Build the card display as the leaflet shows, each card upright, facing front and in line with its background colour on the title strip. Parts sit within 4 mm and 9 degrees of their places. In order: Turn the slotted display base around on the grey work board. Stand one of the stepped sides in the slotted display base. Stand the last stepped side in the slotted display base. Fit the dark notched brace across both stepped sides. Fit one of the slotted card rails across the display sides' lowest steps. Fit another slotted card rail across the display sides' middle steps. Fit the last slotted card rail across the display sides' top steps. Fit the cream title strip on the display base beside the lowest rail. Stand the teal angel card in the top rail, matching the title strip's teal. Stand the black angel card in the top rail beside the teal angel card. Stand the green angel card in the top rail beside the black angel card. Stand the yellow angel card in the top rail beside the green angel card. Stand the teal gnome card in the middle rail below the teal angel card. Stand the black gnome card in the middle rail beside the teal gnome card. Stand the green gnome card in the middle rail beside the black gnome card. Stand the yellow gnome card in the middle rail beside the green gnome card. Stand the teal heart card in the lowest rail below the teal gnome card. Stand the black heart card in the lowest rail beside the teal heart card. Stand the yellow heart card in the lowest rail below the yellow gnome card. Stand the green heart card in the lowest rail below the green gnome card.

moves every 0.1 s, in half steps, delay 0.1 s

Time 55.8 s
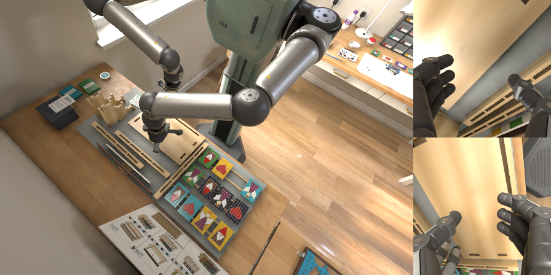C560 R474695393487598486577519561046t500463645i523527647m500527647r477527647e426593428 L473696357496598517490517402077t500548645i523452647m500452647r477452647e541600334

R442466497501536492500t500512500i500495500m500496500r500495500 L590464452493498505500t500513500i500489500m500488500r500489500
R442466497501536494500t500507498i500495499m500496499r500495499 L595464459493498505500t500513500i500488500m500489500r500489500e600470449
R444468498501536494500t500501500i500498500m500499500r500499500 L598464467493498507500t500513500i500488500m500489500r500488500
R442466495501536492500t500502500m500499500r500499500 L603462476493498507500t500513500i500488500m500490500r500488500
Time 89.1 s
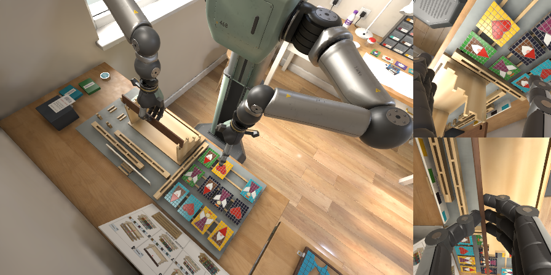C560 R464667367494599491561511578000t500491644i523509647m500509646r477509647e428566427 L535675345482598502494501400126t500576645i523426647m500426647r477426647e613587315

R500506502
R500508502
hold
hold
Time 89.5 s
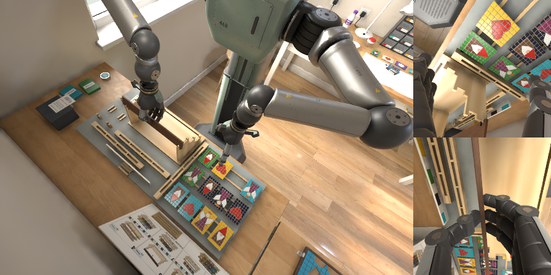C560 R464669367493599491561511578000t500491644i523509647m500509646r477509647e428568427 L535675345482598502494501400126t500576645i523426647m500426647r477426647e613587315

R502498502
hold
R502500504
R502506504
R500512504
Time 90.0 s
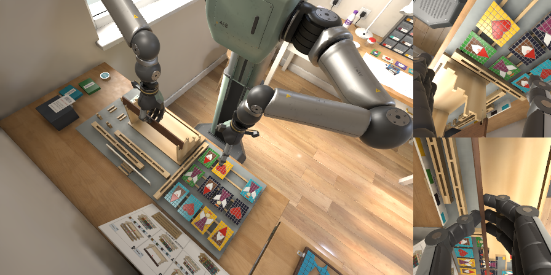C560 R464669367493599491561511578000t500491644i523509647m500509646r477509647e428568427 L535675345482598502494501400126t500576645i523426647m500426647r477426647e613587315

R500512502
R502506502
R504502504500500502500
R503500506
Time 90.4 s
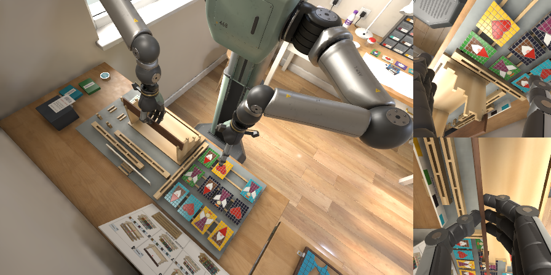C560 R464672367493599491561511578000t500491644i523509647m500509646r477509646e428569426 L535675345482598502494501400126t500576645i523426647m500426647r477426647e613587315

R502504504500500498500
R498506502502500496500
R496508500509500493500
R496510496513500489500
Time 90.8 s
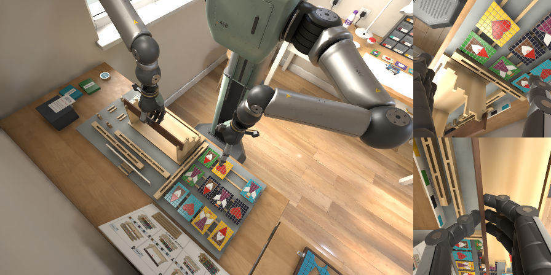C560 R464673367495600493561509578000t500491644i523509647m500509646r477509646e428570426 L535675345482598502494501400126t500576645i523426647m500426647r477426647e613587315

R498512498511500491500
R498512500507500495500
R498512500506500497500
R498510502507500495500
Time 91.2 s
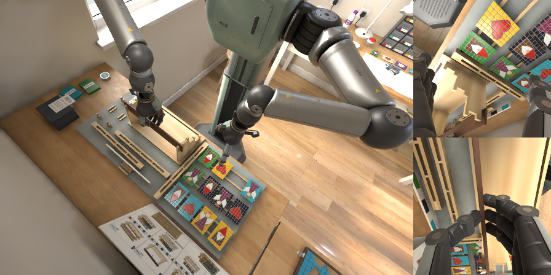C560 R463676366501600500562499579000t500491644i523509647m500509646r477509646e429572424 L535675345482598502494501400126t500576645i523426647m500426647r477426647e613587315

R500504502
hold
hold
R498504502504500496500
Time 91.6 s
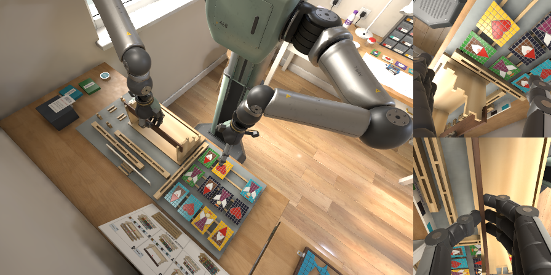C560 R463677366503600503562496579000t500491644i523509647m500509646r477509646e430574423 L535675345482598502494501400126t500576645i523426647m500426647r477426647e613587315

R498508500509500493500t500516492i500487494m500488495r500488495
R498510500t500506497i500495498m500496498r500496498
R498508502t500499500i500501500m500501500r500501500
R500504504500500500500
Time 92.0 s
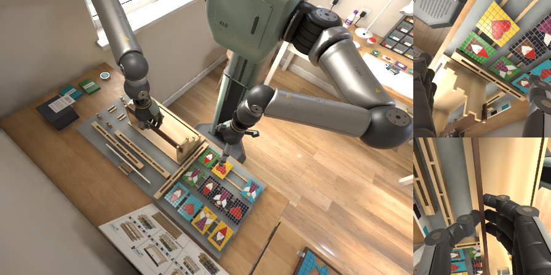C560 R463679366506600507561491578001t500490644i523509647m500509647r477510647e431575421 L535675345482598502494501400126t500576645i523426647m500426647r477426647e613587315

R502500504t500499500i500501500m500501500
Rr500501500
R500496502t500498500i500503500m500503500r500503500
R500488502t500493500i500507500m500506500r500508500
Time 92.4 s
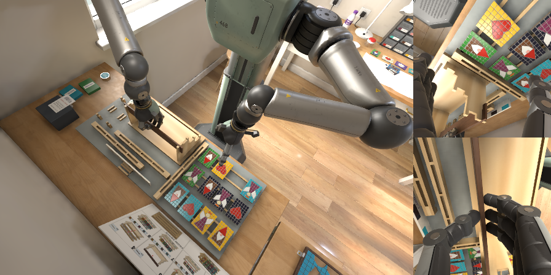C560 R463679366506600507561491578005t500489644i523511647m500511647r477511647e431575421 L535675345482598502494501400126t500576645i523426647m500426647r477426647e613587315

R498478500t500491501m500506500r500507500
R493468493t500493501m500505500
R484464480498500502500t500498501i500501500m500501500r500499500
R472480465496500504500t500497500i500503499m500503500r500502500
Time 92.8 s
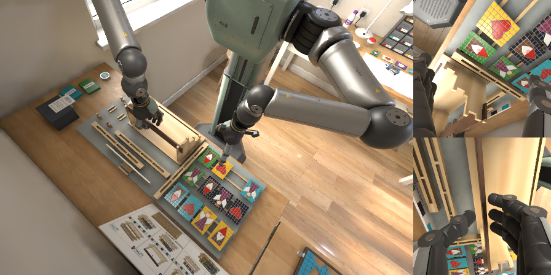C560 R462674364506600507561491578018t500481645i523517647m500517647r477518647e431573422 L535675345482598502494501400126t500576645i523426647m500426647r477426647e613587315

R465506454493500505500t500494500i500506500m500506500r500505500e517500478
R467540454493500505500i500506500r500506500e520520470
R472566461t500495500e520542466
R481584476496500502500m500502500e517556472
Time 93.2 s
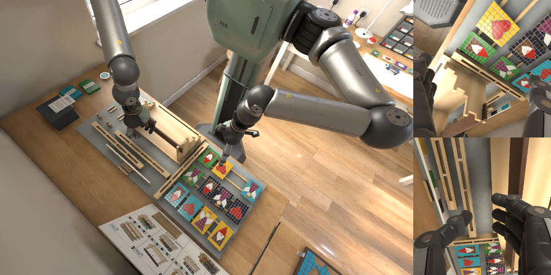C560 R455678354503600503562496579028t500477645i523522647m500522647r477522647e434573418 L535675345482598502494501400126t500576645i523426647m500426647r477426647e613587315

R487590486e515558478
R493584495498502502500
R498566496
R500546502498500502500
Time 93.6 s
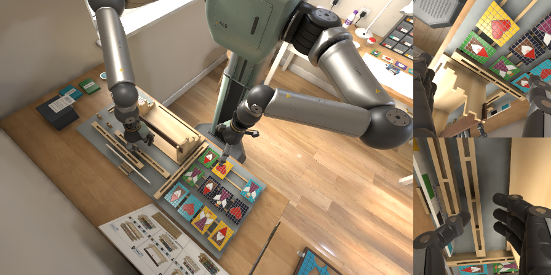C560 R452697351502600502562497578031t500475645i523523647m500523647r477523647e437585412 L535675345481598502494501400126t500576645i523426647m500426647r477426647e613587315

R500524502
R500510504
hold
hold
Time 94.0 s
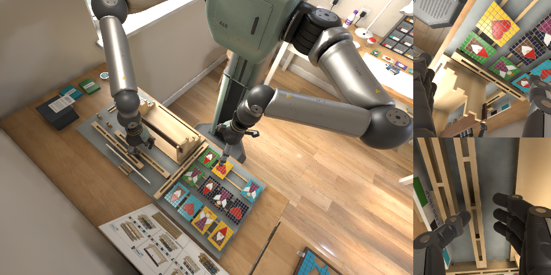C560 R452702351502600501562498578031t500475645i523523647m500523647r477523647e438590411 L535675345481598502494501400126t500576645i523426647m500426647r477426647e613587315

hold
R502502502
R502508502
R500514502
R500516502
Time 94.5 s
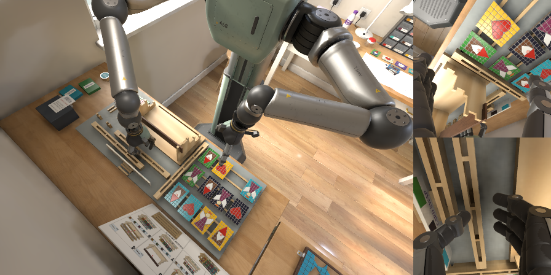C560 R452703351502600501562498578031t500475645i523523647m500523647r477523647e438590411 L535675345482598502494501400126t500576645i523426647m500426647r477426647e613587315

R500514502
R502512504
R505506509
R508504515500498498500
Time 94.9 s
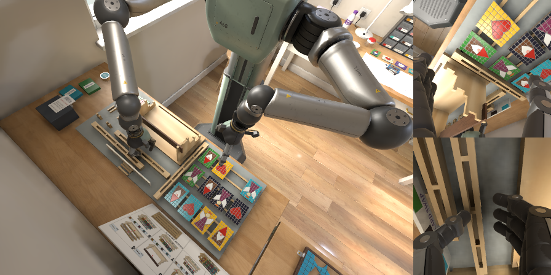C560 R452706350501600501562498578030t500475645i523523647m500523647r477523647e439593410 L535675345482598502494501400126t500576645i523426647m500426647r477426647e613587315

R512504517
R512502517500500498500
R507496513t500504500
R499490506
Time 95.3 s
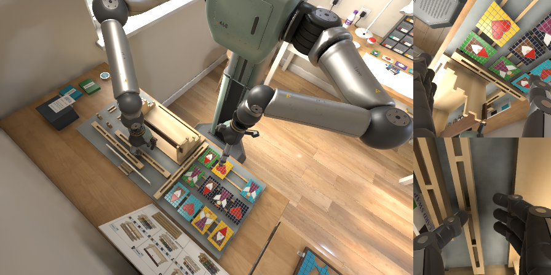C560 R454706352502600500562499579034t500471645i523523647m500523647r477523647e438592412 L535675345482598502494501400126t500576645i523426647m500426647r477426647e613587315

Rt500504500
R500494500
Rt500501500
Rt500499500
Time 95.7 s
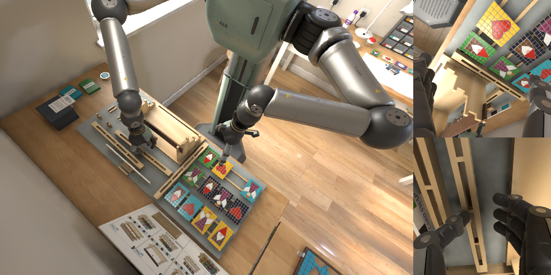C560 R454705353502600501562498579030t500475645i523523647m500523647r477523647e437592412 L535675345482598502494501400126t500576645i523426647m500426647r477426647e613587315

R500500502
R491506491502496500500
R482512482504494498500
R487518486
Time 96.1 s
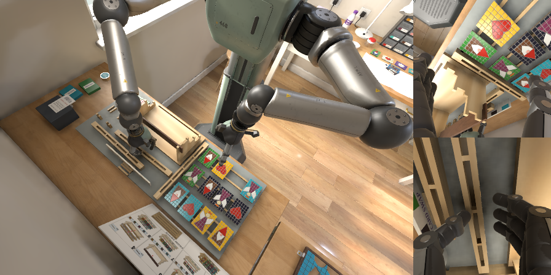C560 R452706351502600502560497580031t500475645i523523647m500523647r477523647e439592411 L535675345482598502494501400126t500576645i523426647m500426647r477426647e613587315

R496520498500498500500t500503500i500497500m500498500r500497500
R500514504t500506500i500494500m500495500r500494500
R500506504m500495500
Rt500506500i500494500m500494500r500494500
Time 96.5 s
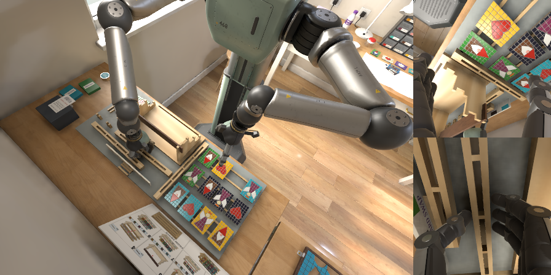C560 R451710350503600503559496580025t500478645i523520647m500521647r477520647e441595409 L535675345482598502494501400126t500576645i523426647m500426647r477426647e613587315

Rt500501500i500494500m500494500r500494500
R502500502i500499499r500499499
Rt500512496i500494498m500495498r500494498
Rt500523490i500489496m500491496r500490496
Rt500531484i500485494m500486494r500485494
R500496502t500529485i500484494
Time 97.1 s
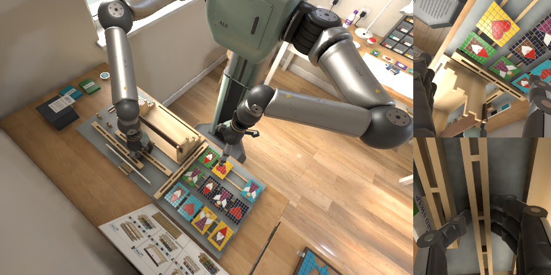C560 R451710350503600503559496580019t500480645i523517647m500517647r477517647e441596409 L535675345481598502494501400126t500576645i523426647m500426647r477426647e613587315

R500486504m500485494r500484494
R502472504
R502450504
R501428506
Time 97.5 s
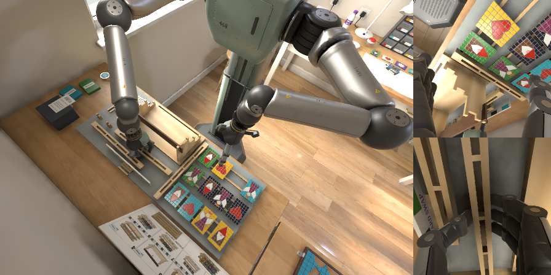C560 R451708350503600503559496580018t500481645i523517647m500517647r477517647e441594409 L535675345482598502494501400126t500576645i523426647m500426647r477426647e613587315

R503408510e483436512
R506396515500500502500
R512394519498500502500
R517398526498502502500
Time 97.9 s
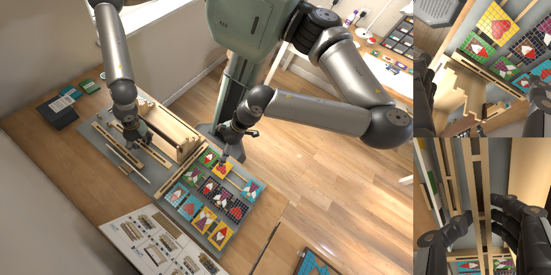C560 R452689351502600502559497581018t500481645i523517647m500517647r477517647e436581413 L535675345481598502494501400126t500576645i523426647m500426647r477426647e613587315

R526410539498502502500
R536424552496500504500
R549446566493500505500
R558466577493502505500e482476536
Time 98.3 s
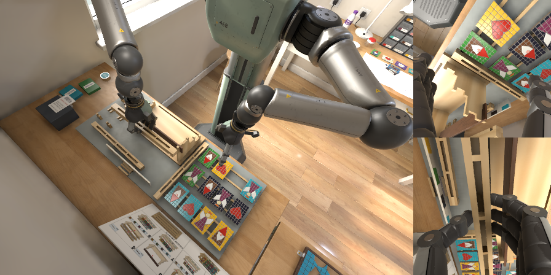C560 R458669359500600499560501580018t500481645i523517647m500517647r477517647e431569422 L535675345481598502494501400126t500576645i523426647m500426647r477426647e613587315

R563490586491502505500e487486529
R563512584491500507500
R557536579493500505500
R553554568493500505500
